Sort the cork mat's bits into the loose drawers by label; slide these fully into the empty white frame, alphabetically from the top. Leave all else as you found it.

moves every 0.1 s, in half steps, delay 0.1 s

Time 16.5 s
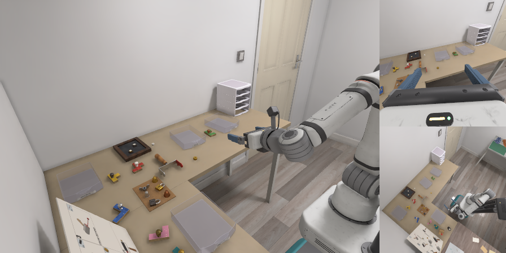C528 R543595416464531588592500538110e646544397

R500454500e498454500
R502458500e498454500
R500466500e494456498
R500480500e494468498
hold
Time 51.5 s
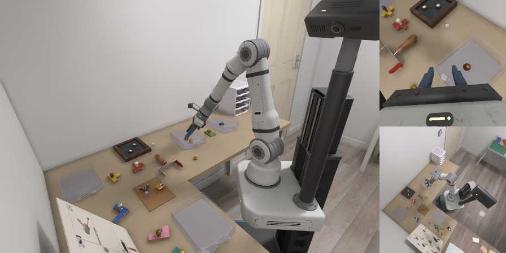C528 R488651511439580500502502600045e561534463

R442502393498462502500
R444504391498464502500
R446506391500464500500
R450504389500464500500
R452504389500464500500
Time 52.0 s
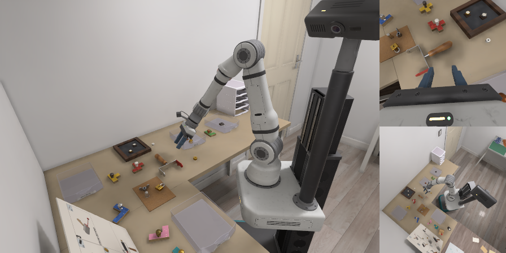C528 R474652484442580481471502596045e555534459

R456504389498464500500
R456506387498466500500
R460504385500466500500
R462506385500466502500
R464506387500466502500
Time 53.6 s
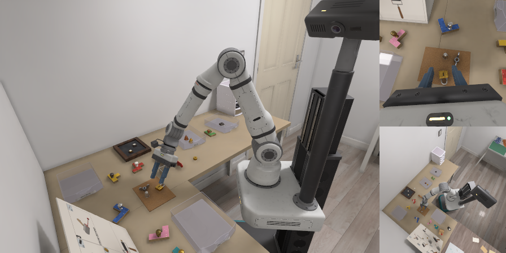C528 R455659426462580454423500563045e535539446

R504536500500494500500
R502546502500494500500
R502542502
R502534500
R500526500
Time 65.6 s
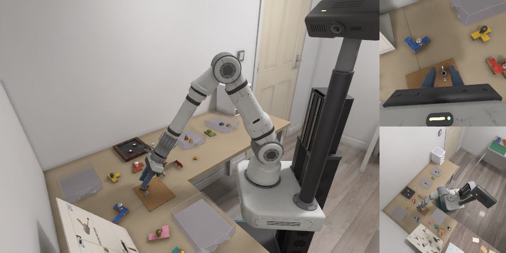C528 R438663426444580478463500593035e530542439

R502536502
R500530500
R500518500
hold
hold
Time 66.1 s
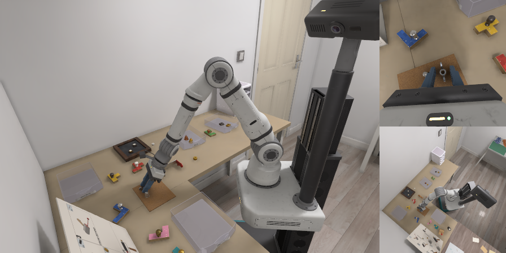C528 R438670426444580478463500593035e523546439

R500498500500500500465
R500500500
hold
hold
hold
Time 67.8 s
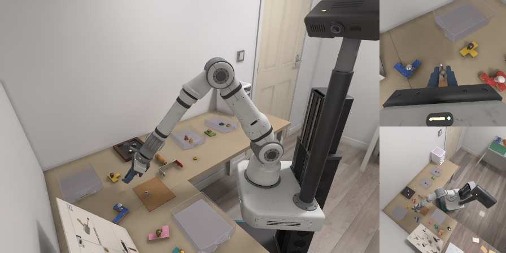C528 R419657427436576491483497599017e523546437

R442482505502516502500
R456484503500512500500
R458486503500510500500
R458488503500510498500
R438486507500514498500
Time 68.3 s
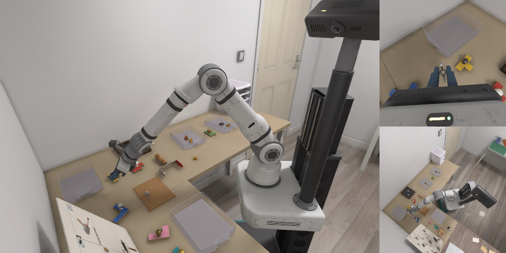C528 R405653428434575501497496600017e517550435

R412482508498518498500
R396486510498520496500
R394490512496518496500
R400492512496516496500
R404496514496512496500
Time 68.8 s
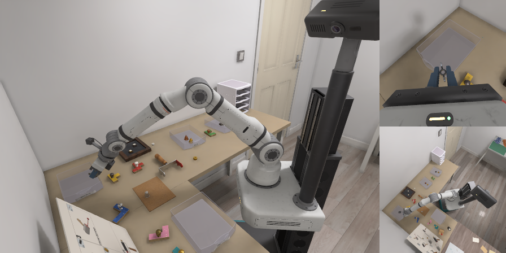C528 R382650430437577509512498599017e504562433

R414502512498510496500
R422508512498508498500
R440516509496506498500
R460524507
R482520504
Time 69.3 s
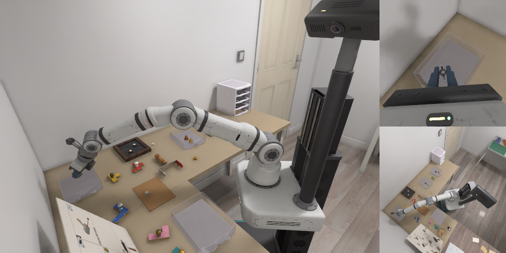C528 R363653433441580511519500598017e489583433

R494508502
hold
R500498500
hold
R502506500
R504528506500502500500
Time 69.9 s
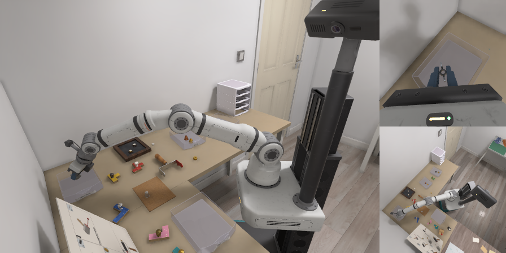C528 R361655434441580511519500598017e487588433

R506548510
R504560510
R502556504
R500546500
R500530500500500500513
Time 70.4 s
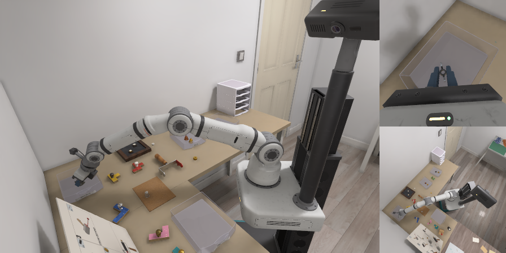C528 R362667435441580512520500598017e485591434

R502516500
hold
hold
hold
hold
R500472500
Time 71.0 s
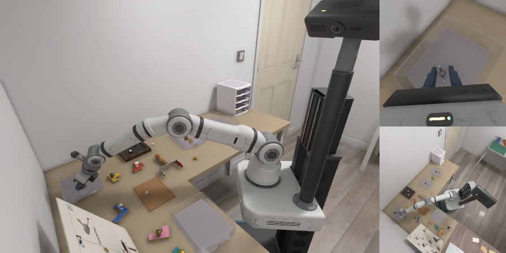C528 R362670435441580512520500598030e485592434

R502442500500500500505
R516416494
R536414487502502502500
R562432477504506502500
R585456474504508502500
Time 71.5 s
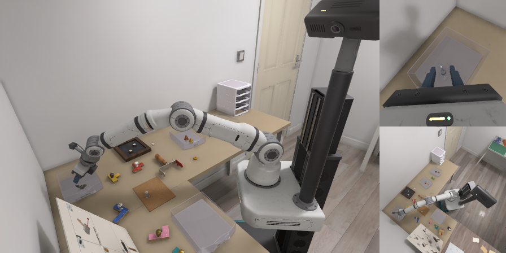C528 R365656434441580512521500598035e489583433

R601484470502506502500
R607494472502504502500
R611502472
R611506474
R611510476
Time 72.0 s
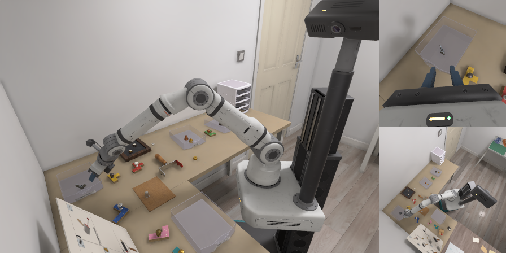C528 R389651427439578517525499597035e506560429

R612510478
R612510478498498498500
R612510480498496498500
R610512482498496498500
R608512482498496496500
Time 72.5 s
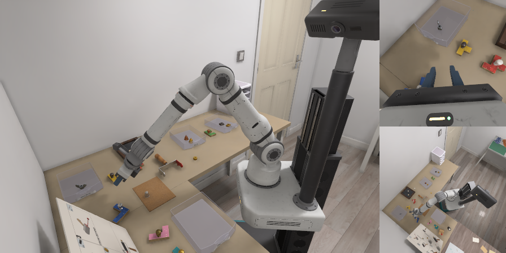C528 R415653422440578515524499597035e523547428

R598512484
R584512488498498496500
R560520491500498498500
R536524495500498498500
R516520498
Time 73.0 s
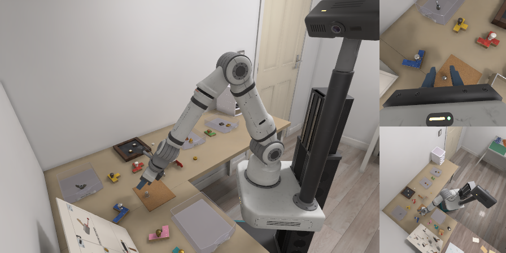C528 R440656418441580512521500598035e535540428

hold
hold
hold
R500516498
R500534498
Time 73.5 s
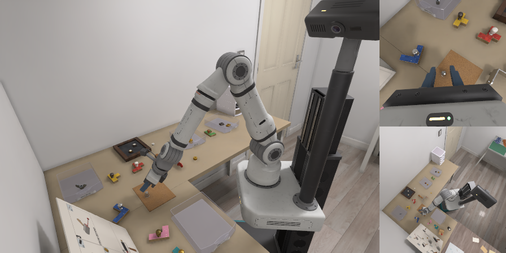C528 R443659417441580512520500598035e534540427

R500544498
R500542500
R502534500
R500528500
R500514500
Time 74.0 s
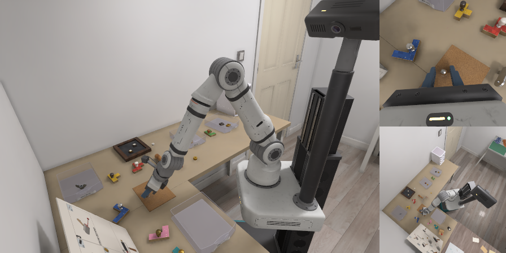C528 R443668417441580512520500598035e528544425

hold
hold
R500500500500500500465
R500500500
hold
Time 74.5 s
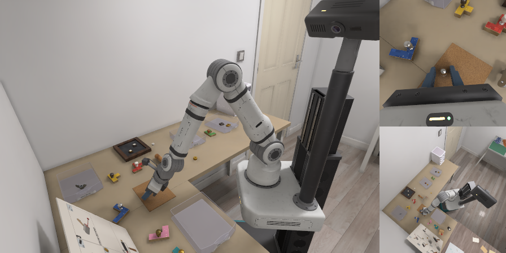C528 R443670417441580512520500598035e526545425

hold
hold
hold
hold
hold
R500478500
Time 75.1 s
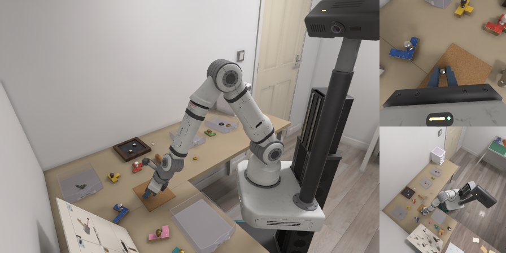C528 R443670417441580512520500598017e526545425

R504454496
R518440484500502502500
R537444467500504502500
R559454447502506502500
R577464434502508502500
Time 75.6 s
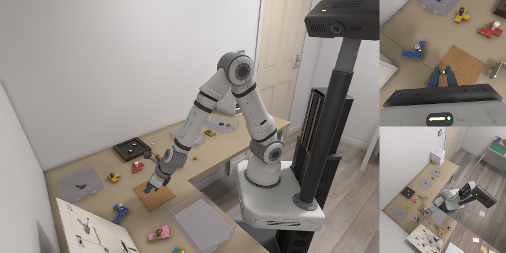C528 R446660414441580513522500598017e535540425

R585470430502508502500
R587474430502508502500
R591478434500508502500
R593482434500506502500
R595486436500504500500
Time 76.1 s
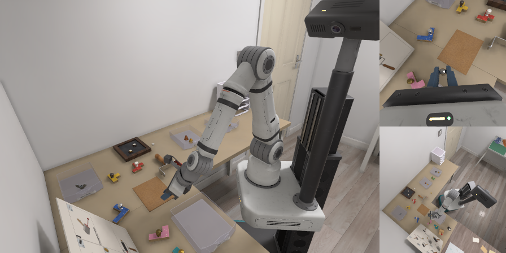C528 R470652395440578518529500596017e551535421

R597492436500504498500
R599498440498504496500
R597502442498504496500
R589506450498502496500
R579512458498502496500
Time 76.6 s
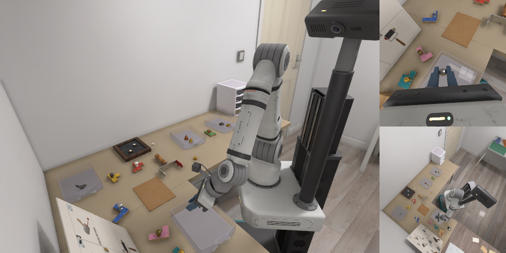C528 R494650380441579520532500595017e562533419

R557520471
R532526483
R512520492
hold
hold
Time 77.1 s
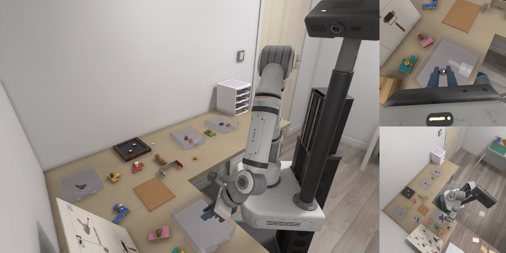C528 R504655375443580520533500595017e564534414

R500500500
hold
R500514500
R500536500
R500556498
R502562500
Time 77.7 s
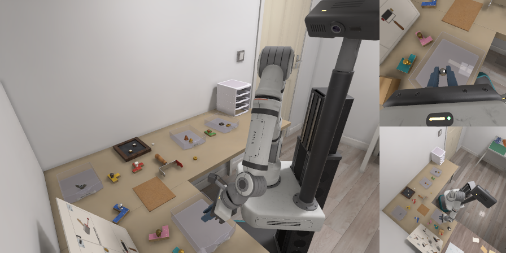C528 R505658375443580519533500595017e563535411

R502554500
R500542500
R500526500498500500513
R500512500
hold
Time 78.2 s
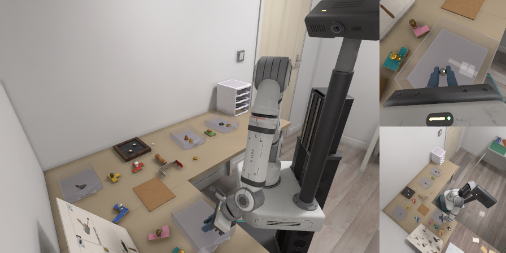C528 R505670374443580520532500595017e557540401

hold
hold
hold
hold
R500472500
R500444502500500500492
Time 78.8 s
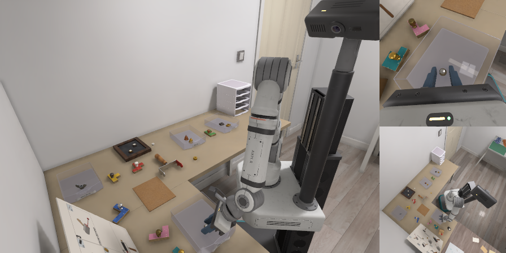C528 R505670374443580519533501595030e557540400

R500418508496506502500
R502414512494514504500
R510432516490524506500
R520460518490532506500
R530484517492536502500
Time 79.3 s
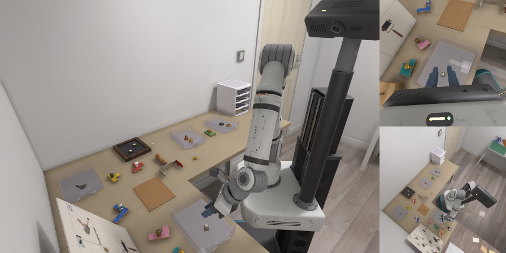C528 R506652377443579521543507590022e565533416

R538496515498538500500
R544502517504538498500
R548504517508538498500
R550506519510538496500
R550510521512534496500
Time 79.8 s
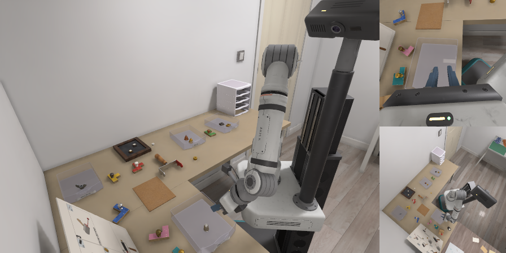C528 R516651381453579539570506571022e567534415

R534518521512526496500
R516522518508516498500
R504516512504508498500
hold
hold
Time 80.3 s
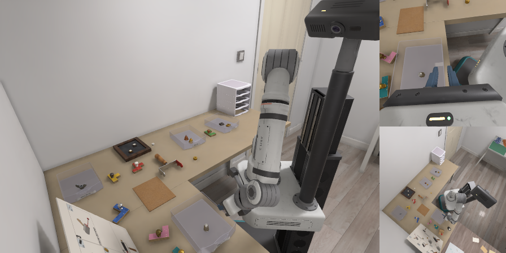C528 R522655385462577552581500559022e565536408

R500500500
hold
R498512502
R492532508
R490550510
R492556508
R496550506
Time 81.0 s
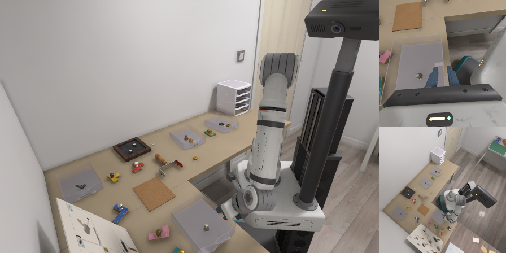C528 R521662387462577552581500559022e562538403

R496542506
R498528504
hold
hold
hold
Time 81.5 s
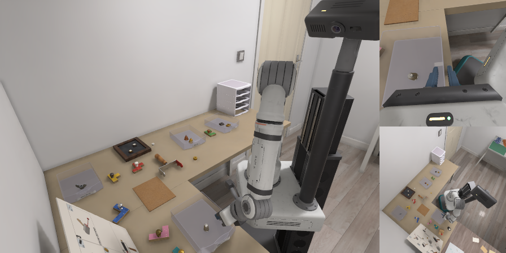C528 R520670388462577552581500559022e559542396

R500500500500502500478
hold
hold
hold
hold
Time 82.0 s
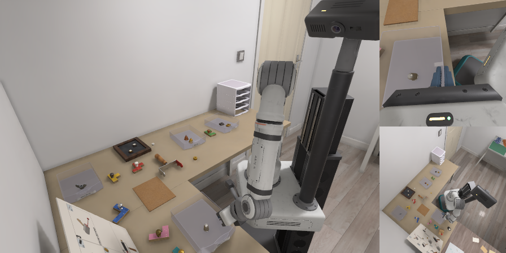C528 R520670388463577552581500558007e559542396

hold
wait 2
R500486500
R500472500
R500456500
R500448500
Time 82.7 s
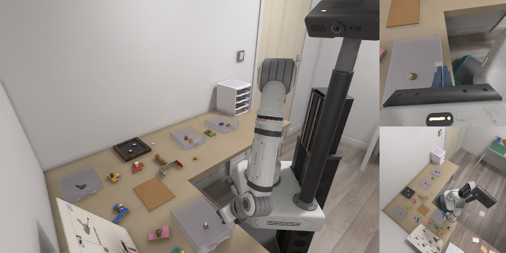C528 R520667388463577552581500558002e560541398

R500448500
R500454502
R500472500
hold
hold
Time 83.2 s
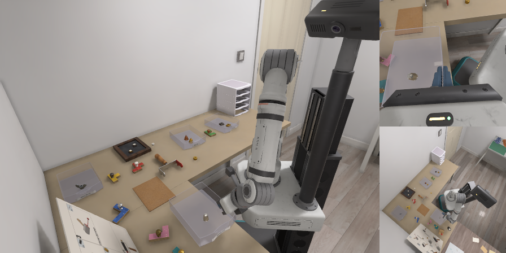C528 R520656388463577552581500558002e564536408

R500500500
hold
R494498510
R483494526500502502500
R471488545500504500500
R463484561500506500500
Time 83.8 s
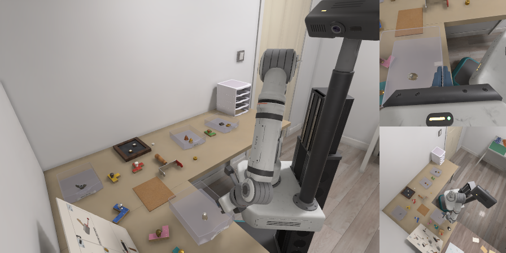C528 R519656390463577552582500558002e563536409

R456482577500508500500
R452480589500510502500
R450478597500510502500
R452478599500510502500
R454478601502508502500
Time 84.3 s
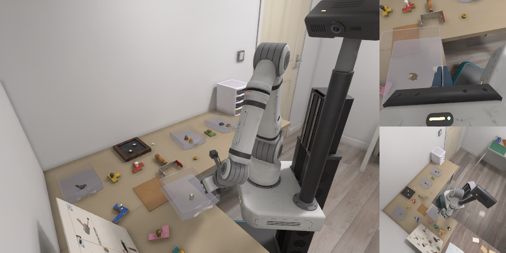C528 R508652409467577554586500552002e563532422

R458478601502508500500
R462478603502508500500
R466478605500510502500
R472478607500510502500
R476478610502508500500
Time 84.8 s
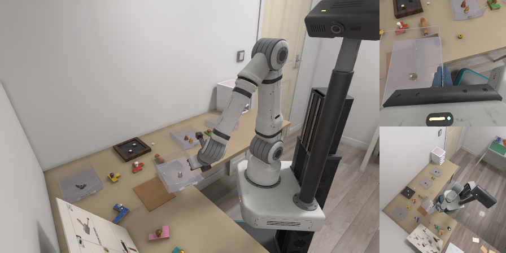C528 R497646435471577557589500545002e566531433

R480480610502508500500
R486480610502508502500
R492480610502506502500
R498482612502506502500
R504484612
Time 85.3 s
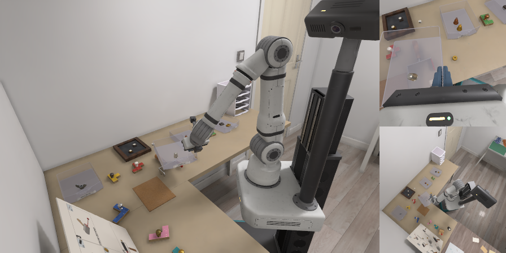C528 R493642463475577559592500539002e571530439

R510486612500504500500
R518488610
R524490611
R530492609
R538492607
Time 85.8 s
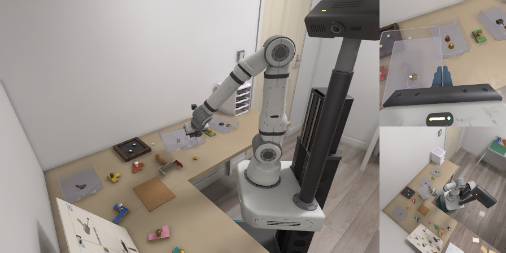C528 R496639491477577559593500536002e575530441

R544494603
R550496599502498502500
R556500595
R564502593502496500500
R568502589500494500500
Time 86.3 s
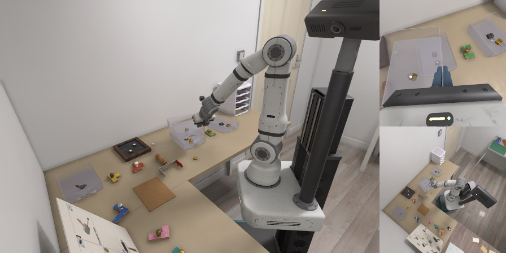C528 R508638517476577560593501537002e576530441

R574502586500494500500
R578502580500494500500
R582504576502494500500
R585506572502494500500
R589506568500494500500
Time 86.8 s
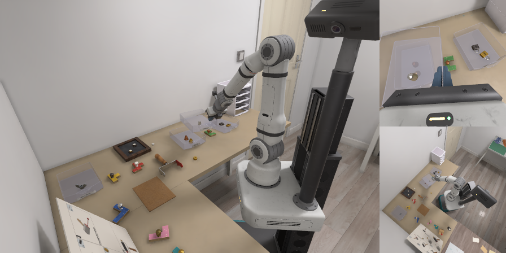C528 R527639538472577558591500542002e575530445

R591504564500492500500
R593506560500492500500
R595506558502492500500
R597508554502492500500
R599506552502492500500
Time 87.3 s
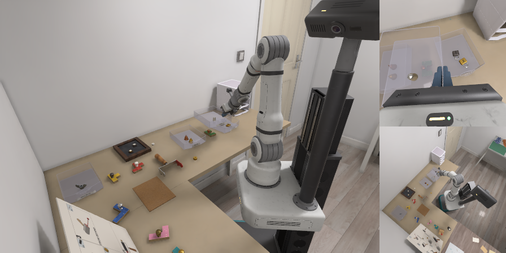C528 R547641553469577556588501548002e576531455

R599506550502494500500
R599508548502494502500
R601508546502492502500
R603508544502492502500
R601508544502494500500
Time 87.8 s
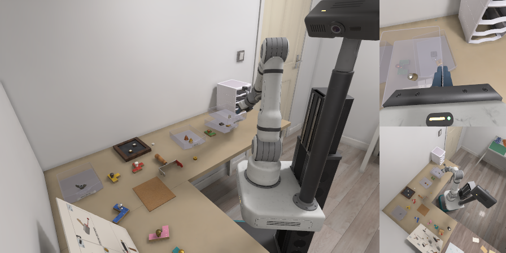C528 R575643567463575555583501555002e583534469

R601510544502494500500
R599510546502494500500
R601510548502494502500
R599512552502496502500
R597514554504498502500
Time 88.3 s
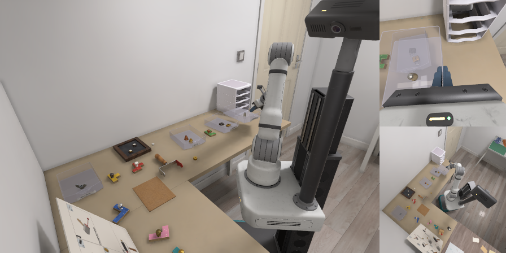C528 R601646578459574553580501560002e596541483

R595514558504498500500
R595512558
R593514560502500500500
R587516560502500502500
R579516556502500502500
